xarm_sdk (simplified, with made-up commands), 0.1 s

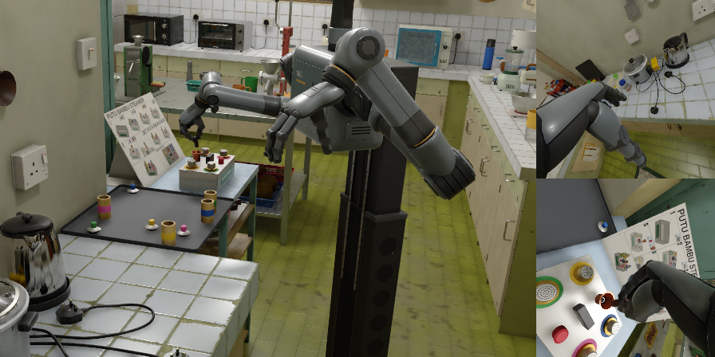R 267 -622 175, -32 -29 -90, 92 -31 -23, 3, tips 17 36 122, 24 53 124, 6 59 125, -14 43 56. L 381 472 458, 0 0 -100, -100 0 0, 96, tips 17 13 122, 29 -106 123, 6 -107 125, -18 -107 121. Base. Camera 879 1476 791, -38 -87 -33, -92 38 5
right.set_servo_cartesian([267.0, -621.9, 175.3, -165.7, 21.6, 76.9])
right.set_gripper_position(29)
right.move_thumb(16.8, 36.3, 122.4)
right.move_index(24.1, 53.4, 123.7)
right.move_middle(5.6, 58.8, 124.8)
right.move_ring(-13.5, 42.6, 56.4)
left.set_servo_cartesian([380.5, 471.6, 457.7, -180.0, 0.0, -90.0])
left.set_gripper_position(850)
left.move_thumb(16.9, 12.6, 122.0)
left.move_index(29.1, -106.0, 123.5)
left.move_middle(5.6, -106.9, 124.6)
left.move_ring(-18.0, -107.0, 121.0)
base.move(0.0, 0.0, 0.0)

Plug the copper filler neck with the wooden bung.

right.set_servo_cartesian([261.6, -623.7, 172.5, -165.5, 21.7, 76.1])
right.set_gripper_position(0)
right.move_thumb(20.3, 64.8, 109.3)
right.move_index(23.1, 40.4, 118.7)
right.move_middle(5.6, 38.8, 113.8)
right.move_ring(-13.4, 42.7, 56.3)
left.set_servo_cartesian([381.0, 471.5, 457.6, -180.0, 0.0, -90.0])
